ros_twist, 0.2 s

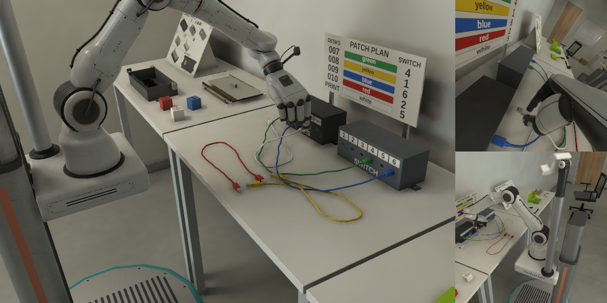R 707 -90 75, 17 -3 -99, -7 -100 2, 0, tips 22 51 176, 23 81 178, 9 64 89, -15 60 79, -31 59 72. Base. Camera -31 -1128 663, 36 81 -47, 89 -44 -7

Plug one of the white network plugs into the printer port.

twist: {linear: {x: 0.046, y: -0.020, z: -0.045}, angular: {x: -0.02, y: 0.01, z: -0.06}}
gripper: {position: 0.000}
thumb: {thumb_x: 0.000, thumb_y: 0.000, thumb_z: 0.000}
index: {index_x: 0.000, index_y: 0.000, index_z: 0.000}
middle: {middle_x: 0.000, middle_y: 0.000, middle_z: 0.000}
ring: {ring_x: 0.000, ring_y: 0.000, ring_z: 0.000}
little: {little_x: 0.000, little_y: 0.000, little_z: 0.000}
cmd_vel: {linear: {x: 0.000, y: 0.000}, angular: {z: 0.00}}
